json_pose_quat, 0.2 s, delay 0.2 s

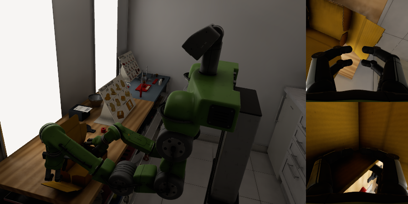R 608 -105 28, 68 2 -73, 73 1 68, 12, tips 18 -14 131, 18 14 131, -18 14 130, -18 -14 131. L 567 193 130, 17 -22 -96, -30 91 -27, 20, tips 18 18 131, 18 -18 131, -18 -18 131, -18 18 131. Base. Camera -18 826 848, 26 -88 -40, -94 -32 8
{"right": {"position": [0.608, -0.105, 0.028], "rotation": [0.254, 0.653, 0.664, 0.261], "gripper": 0.012, "thumb": [0.018, -0.014, 0.131], "index": [0.018, 0.014, 0.131], "middle": [-0.018, 0.014, 0.130], "ring": [-0.018, -0.014, 0.131]}, "left": {"position": [0.567, 0.193, 0.130], "rotation": [0.069, -0.164, 0.976, -0.125], "gripper": 0.020, "thumb": [0.018, 0.018, 0.131], "index": [0.018, -0.018, 0.131], "middle": [-0.018, -0.018, 0.131], "ring": [-0.018, 0.018, 0.131]}, "base": [0.000, 0.000, 0.000]}

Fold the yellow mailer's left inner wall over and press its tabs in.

{"right": {"position": [0.609, -0.107, 0.017], "rotation": [0.269, 0.648, 0.657, 0.274], "thumb": [0.018, -0.015, 0.131], "ring": [-0.018, -0.015, 0.131]}, "left": {"position": [0.590, 0.228, 0.124], "rotation": [0.181, -0.414, 0.881, -0.139], "gripper": 0.013, "thumb": [0.018, 0.016, 0.130], "index": [0.018, -0.012, 0.130], "middle": [-0.018, -0.012, 0.130], "ring": [-0.018, 0.013, 0.130]}}
